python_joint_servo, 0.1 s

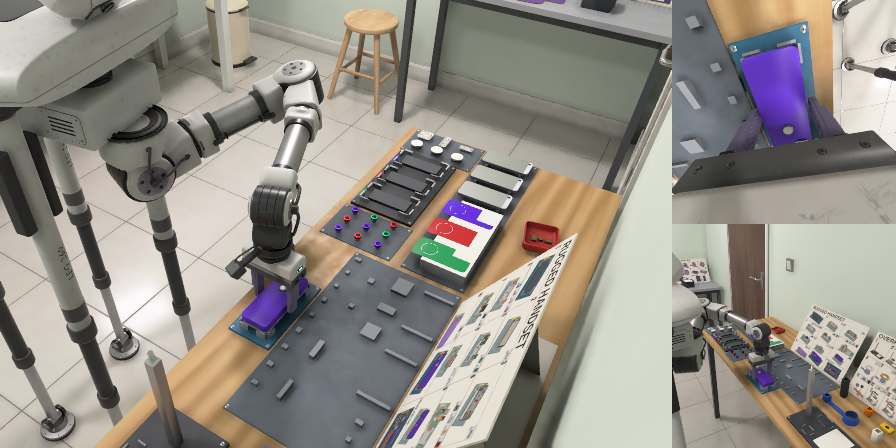R joints -60 103 85 138 77 83 21, 552 -60 32, 0 0 -100, -99 16 0, 66. Torso joints 487. Base. Camera 918 -726 870, -26 71 -65, 93 37 3
arm.servo_j([-1.043, 1.800, 1.484, 2.412, 1.349, 1.454, 0.370])
arm.gripper.move(0.066)
torso.move(0.487)
base.move(0.000, 0.000, 0.000)

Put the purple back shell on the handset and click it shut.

arm.servo_j([-1.050, 1.805, 1.466, 2.410, 1.332, 1.462, 0.376])
